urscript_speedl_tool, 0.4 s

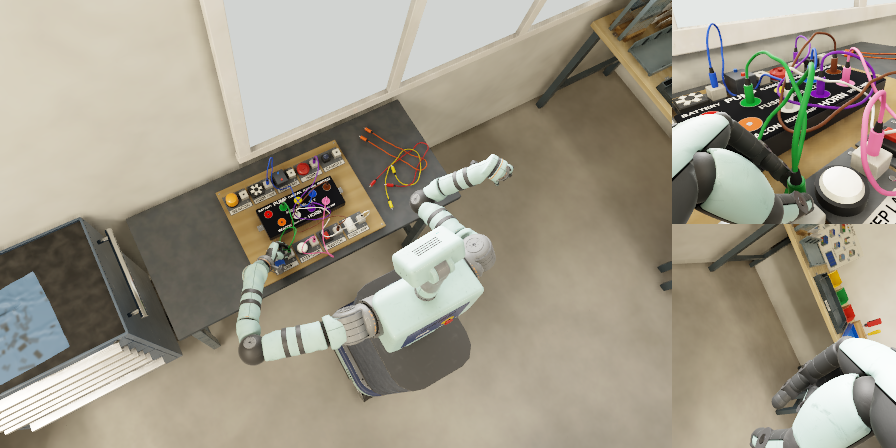R 728 1635 764, 16 97 -20, 79 0 61, 11, tips 13 23 104, 13 55 105, 5 37 62. L -45 1809 530, 66 74 14, 18 3 -98, 1, tips 15 -30 104, 13 -51 105, 6 -38 52. Base. Camera 2694, 7 94 33, 100 -7 0

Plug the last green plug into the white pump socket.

speedl(in_tool([0.000, 0.000, 0.000, 0.00, 0.00, 0.00]), a=5) # right
rq_move(222) # right
set_thumb([0.000, 0.000, 0.000]) # right
set_index([0.000, 0.000, 0.000]) # right
set_middle([0.000, 0.000, 0.000]) # right
speedl(in_tool([0.000, 0.000, 0.000, 0.00, 0.00, 0.00]), a=5) # left
rq_move(255) # left
set_thumb([0.003, -0.023, -0.010]) # left
set_index([0.005, 0.023, -0.012]) # left
set_middle([0.000, 0.000, 0.000]) # left
set_base([0.000, 0.000, 0.000])
